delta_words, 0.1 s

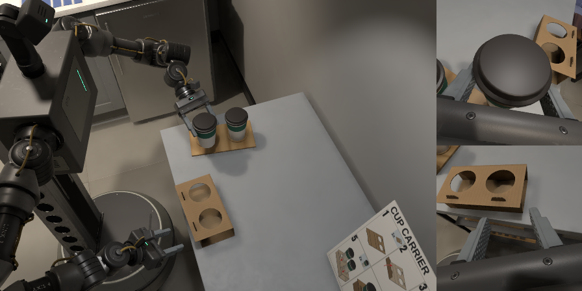R -211 1152 549, 64 58 51, 62 0 -78, 55. L -121 1127 948, 46 53 -71, -84 0 -54, 76. Camera 2081, -5 79 61, 100 7 0

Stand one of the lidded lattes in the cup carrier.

R right 0 L right 2 up 17 near 51 ccw 1 close 4
